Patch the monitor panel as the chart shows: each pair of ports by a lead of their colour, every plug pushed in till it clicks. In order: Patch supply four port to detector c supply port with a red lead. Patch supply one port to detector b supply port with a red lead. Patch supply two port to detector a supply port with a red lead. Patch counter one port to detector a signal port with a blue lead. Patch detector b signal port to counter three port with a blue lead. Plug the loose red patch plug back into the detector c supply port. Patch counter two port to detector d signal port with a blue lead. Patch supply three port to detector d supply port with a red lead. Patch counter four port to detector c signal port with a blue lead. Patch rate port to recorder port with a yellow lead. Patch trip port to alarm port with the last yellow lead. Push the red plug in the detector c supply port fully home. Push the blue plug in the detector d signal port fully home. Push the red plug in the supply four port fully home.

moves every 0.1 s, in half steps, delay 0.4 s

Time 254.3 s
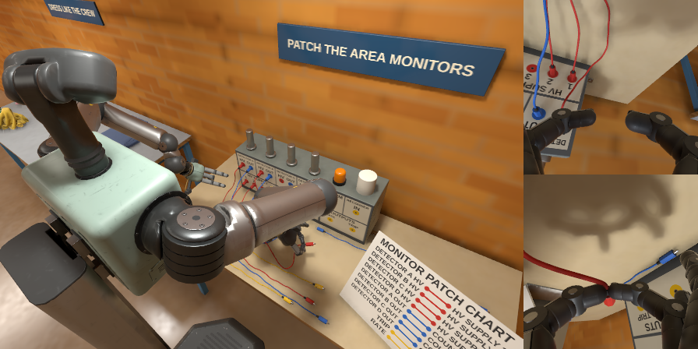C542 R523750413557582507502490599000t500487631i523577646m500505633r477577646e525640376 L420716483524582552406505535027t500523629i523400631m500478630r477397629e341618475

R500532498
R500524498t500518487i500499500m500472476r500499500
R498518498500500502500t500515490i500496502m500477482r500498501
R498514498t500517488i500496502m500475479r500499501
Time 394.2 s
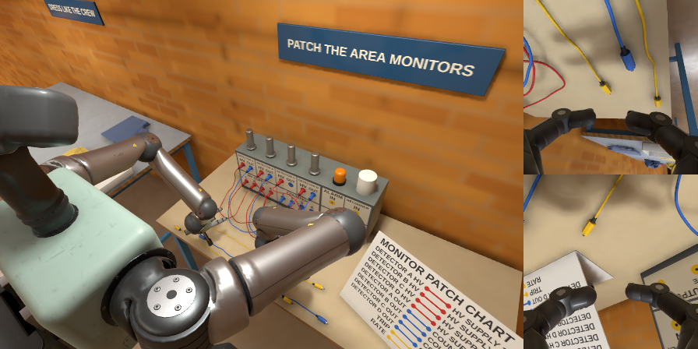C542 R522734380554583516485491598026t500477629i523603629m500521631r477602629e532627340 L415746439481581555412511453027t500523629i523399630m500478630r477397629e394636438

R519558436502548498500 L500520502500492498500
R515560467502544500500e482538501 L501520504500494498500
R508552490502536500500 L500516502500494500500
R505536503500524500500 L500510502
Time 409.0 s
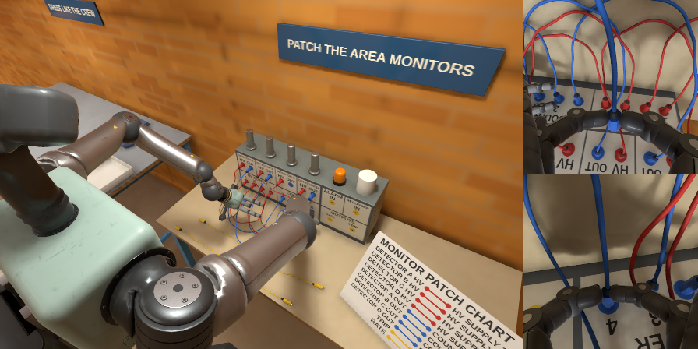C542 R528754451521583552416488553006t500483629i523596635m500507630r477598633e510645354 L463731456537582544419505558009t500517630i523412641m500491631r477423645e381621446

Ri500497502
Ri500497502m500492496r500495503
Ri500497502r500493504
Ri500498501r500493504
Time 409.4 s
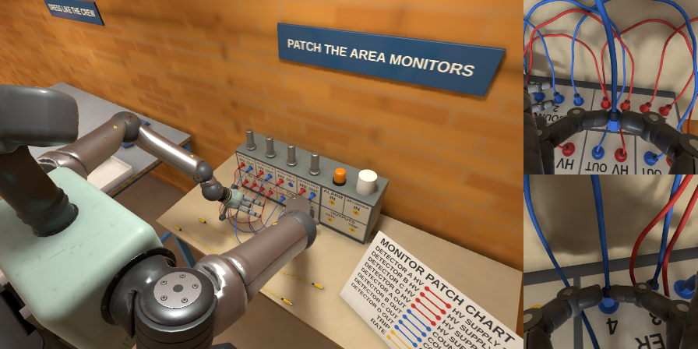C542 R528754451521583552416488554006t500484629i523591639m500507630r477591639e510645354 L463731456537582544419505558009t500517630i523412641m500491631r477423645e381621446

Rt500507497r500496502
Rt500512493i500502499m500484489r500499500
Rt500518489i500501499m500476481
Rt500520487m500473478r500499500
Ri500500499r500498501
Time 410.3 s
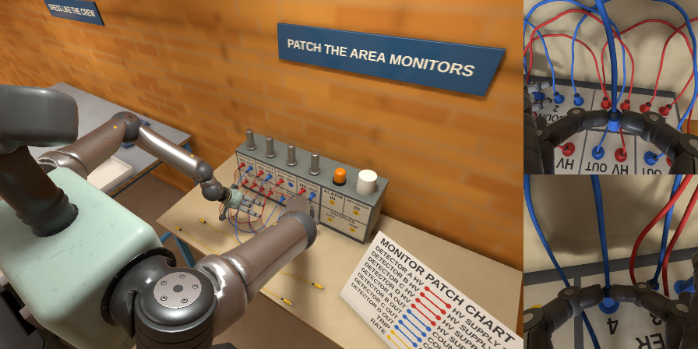C542 R528754451521583552417487554005t500484630i523586641m500507631r477581644e510645354 L463731456537582544419505558009t500517630i523412641m500491631r477423645e381621446

R509492515
R509494515i500498501
R511494516
R513492518
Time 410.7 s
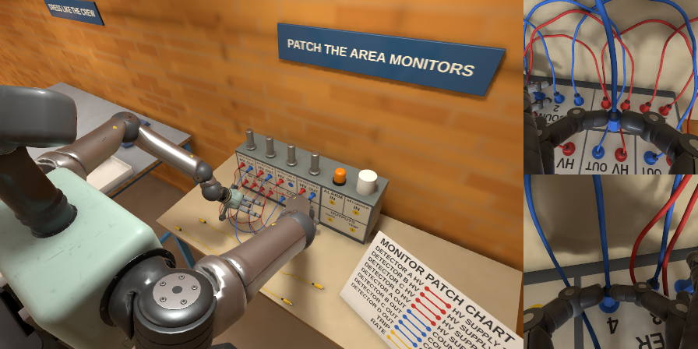C542 R528753451521583551417488554005t500484630i523580644m500507631r477579645e509645355 L463731455537582544419505558009t500517630i523412641m500491631r477423645e381621446

R514492520
hold
hold
R505494507
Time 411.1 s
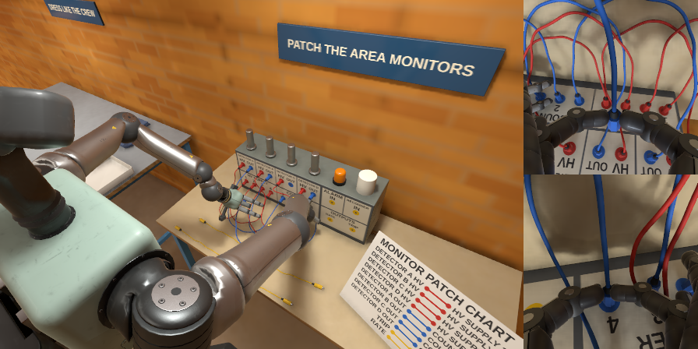C542 R529753452520584551417488554005t500484630i523578645m500507631r477578645e506646356 L463730455537582544419505558009t500517630i523412641m500491631r477423645e381621445

R497496496t500518488i500504498m500476481r500503498
R497498494t500508494i500513493m500491492r500513493
R495498495t500498498i500522487m500508499r500518489
R493496493t500495499i500517489m500512500r500518489
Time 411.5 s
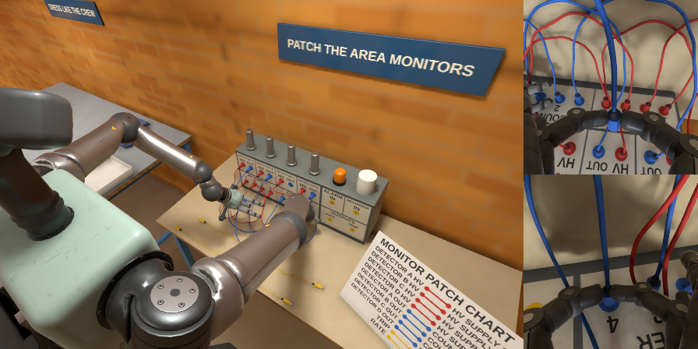C542 R529753452521583551417488554005t500484630i523578645m500507630r477578645e505647356 L463731455537582544419505558009t500517630i523412641m500491631r477423645e381621445

R490496492t500494500i500513490m500513501r500515489
Ri500506494m500508502
R495498495t500498500i500507494r500506495
Ri500508493m500500501
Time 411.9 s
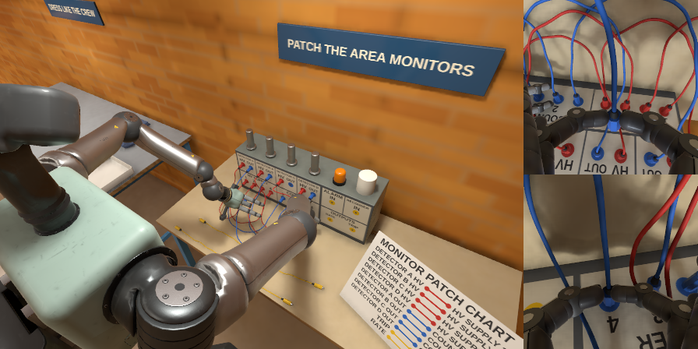C542 R529753452521583552417488554007t500484629i523593637m500509629r477592638e509645355 L463731456537582544419505558009t500517630i523412641m500491631r477423645e381621446

Rm500499500
Ri500509491r500502498
Ri500509490
R497496494i500509490r500500499
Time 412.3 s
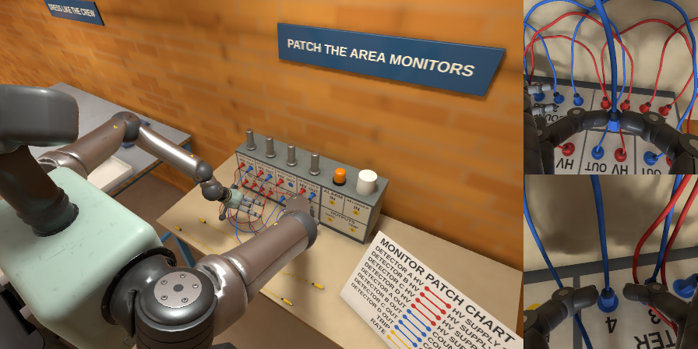C542 R528753451521583552416488554022t500479628i523597634m500519631r477603629e510645354 L463731456537582544419505558009t500517630i523412641m500491631r477423645e381621446

R497496494
Ri500507492
Ri500506492r500503497
Ri500505493
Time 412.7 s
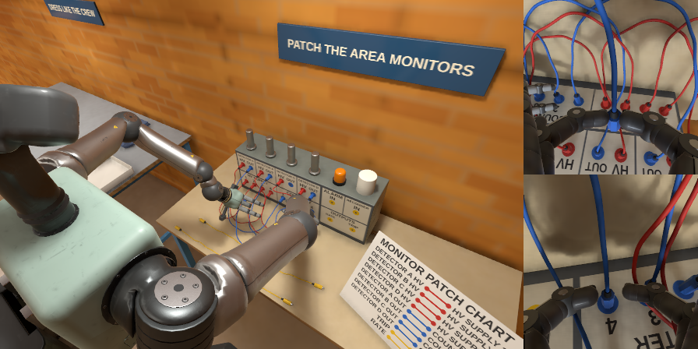C542 R528753451521583551416488553022t500479628i523602630m500518631r477604628e510645354 L463731456537582544419505558009t500517630i523412641m500491631r477423645e381621446

Ri500501498r500504496
Ri500498502
R497492492t500498501i500498502m500503500
R493480483e520478497
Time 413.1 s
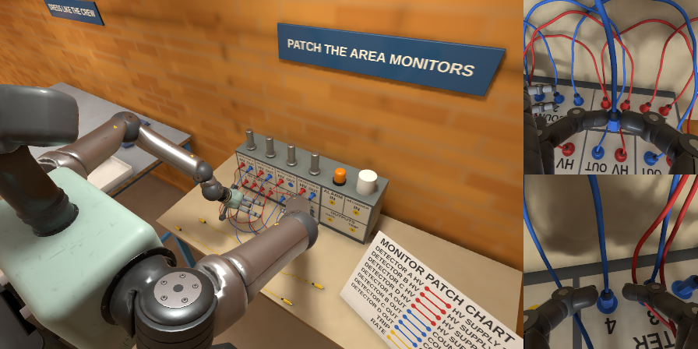C542 R527753451521583552416488553022t500479628i523605627m500518631r477600632e510645354 L463731456537582544419505558009t500517630i523412641m500491631r477423645e381621446

R487466470
R480458455t500499500
R474456444
R471456436
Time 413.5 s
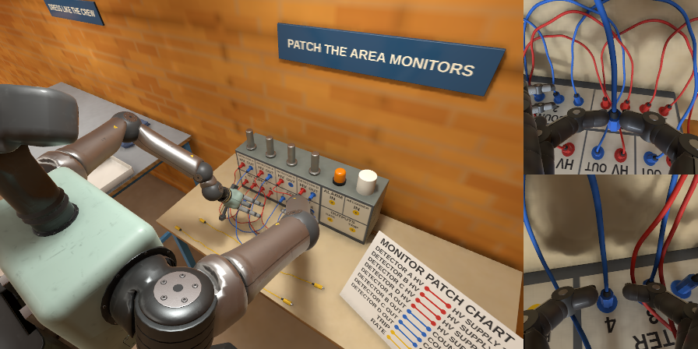C542 R527753450521583552416487553023t500479629i523602630m500520631r477600632e511644353 L463731456537582544419505558009t500517630i523412641m500491631r477423645e381621446

R468458431
R468460431e540466463
R473464440e531468470
R480472453i500502498
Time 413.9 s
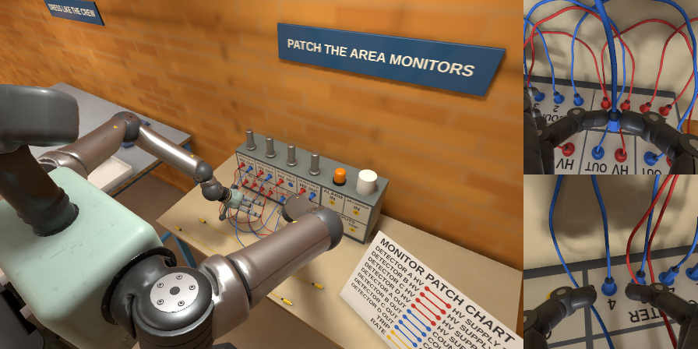C542 R523744440521583552416487554026t500478629i523601630m500521631r477600632e523635347 L463731456537582544419505558009t500517630i523412641m500491631r477423645e381621446

R485482470
R492492487
hold
R500498498
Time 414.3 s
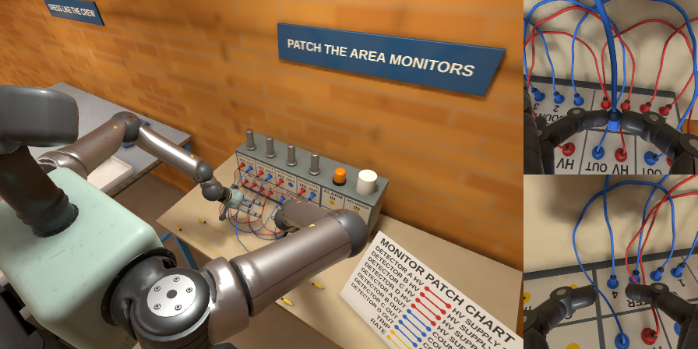C542 R516736426521583552416487553026t500478629i523601630m500521631r477600632e532627339 L463731455537582544419505558009t500517630i523412641m500491631r477423645e381621446

hold
hold
hold
R500498500
hold
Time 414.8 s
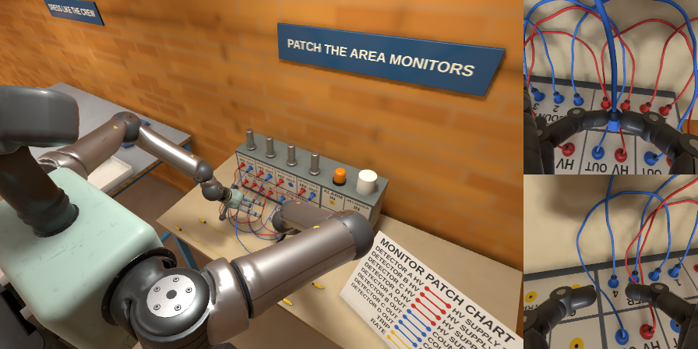C542 R515734424520583551416487554026t500477629i523601631m500521631r477600632e534626336 L463731456537582544419505558009t500517630i523412641m500491631r477423645e381621446

hold
R500500498
hold
R499498496
R502496487500508500500
R508494476500520498500
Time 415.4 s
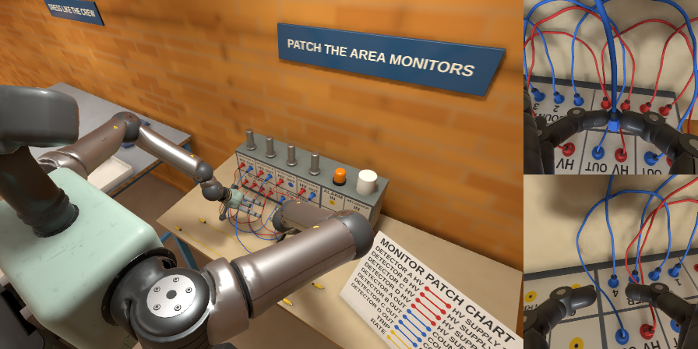C542 R515734424520583551416487554026t500477629i523601631m500521631r477600632e534626336 L463731456537582544419505558009t500517630i523412641m500491631r477423645e381621446

R511494459499534496500
R515494445499544496500 L500496498
R518494438497548496500e494522499 L513494496
R520492438497552496500e489524506 L531490493
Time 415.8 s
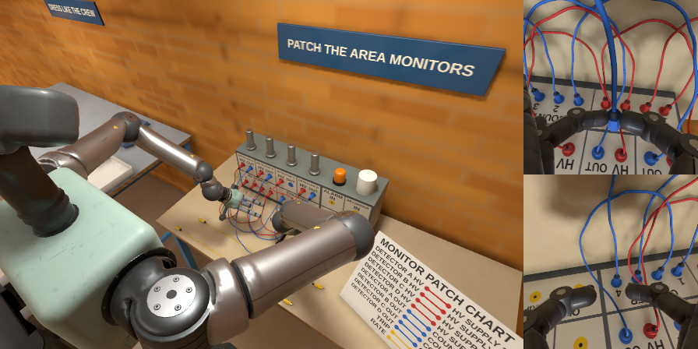C542 R516734423523583550419488557026t500477629i523601631m500521631r477600632e535626336 L463731456537582544419505558009t500517630i523412641m500491631r477423645e381621446

R522492437497554496500e482532511 L557482488502502502500
R522494437497552494500 L578476484503502504500
R520492438495552495500e477528522 L596470481503502504500
R518492440495548497500e475506533 L600472482503502504500
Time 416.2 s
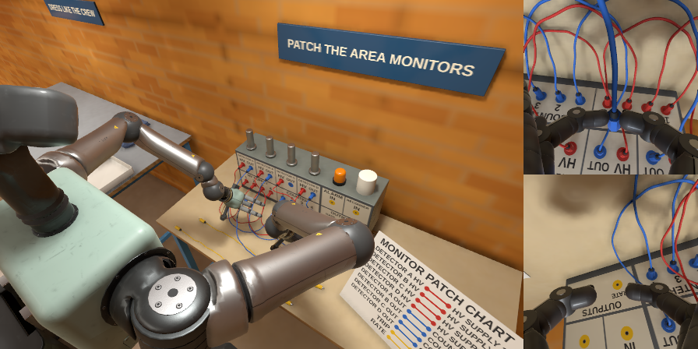C542 R520733411540583539441490580026t500477629i523601631m500521631r477600632e535629334 L465730455537582544419505558009t500517630i523412641m500491631r477423645e381621445

R514494451495540497500e480488536 L598478491503502504500
R509494468497528496500e485484531 L587490501
R503496483498516498500e491488520 L570504516502500502500
L550516528t500489493m500516489
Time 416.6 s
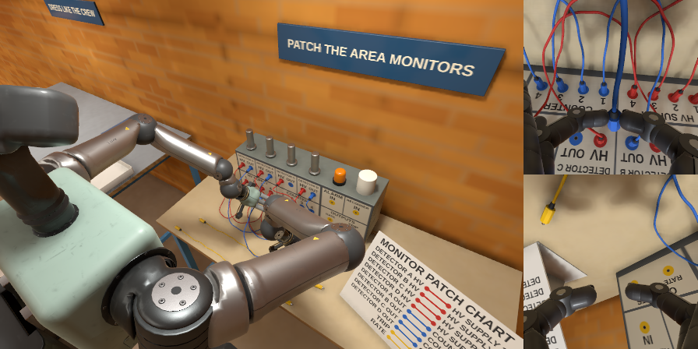C542 R525731397553582520475493597026t500477629i523601631m500521631r477600632e532636336 L483725452536582545420502560009t500517630i523412641m500491631r477423645e395621442

R497498496 L532520531t500487492m500519487
L519518525t500485491m500521485
L508508513t500484490m500523483
L500502502t500486492m500519487r500501501
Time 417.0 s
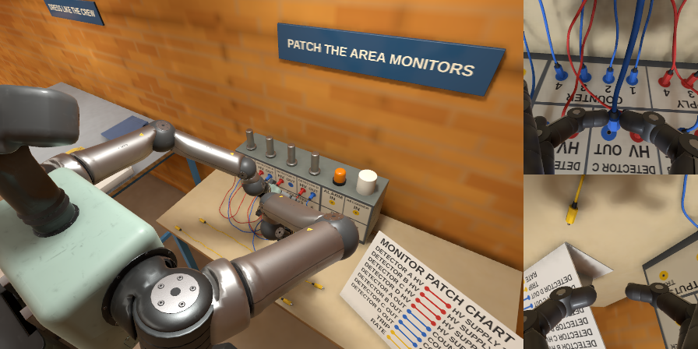C542 R527731391556582509492494600026t500477629i523601631m500521631r477600632e529633341 L501725454534582546420500560009t500517630i523412641m500491631r477423645e412623433

Lt500490494i500501500m500514492r500502501
Lr500501501
hold
Li500497498r500499500
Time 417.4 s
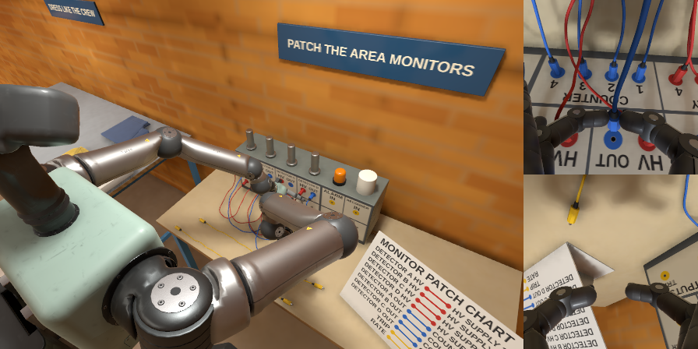C542 R527731391557582509492495600026t500477629i523601631m500521631r477600632e529633341 L505728459534582546420500560009t500517630i523412641m500491631r477423645e416627429

hold
hold
R496498501
hold
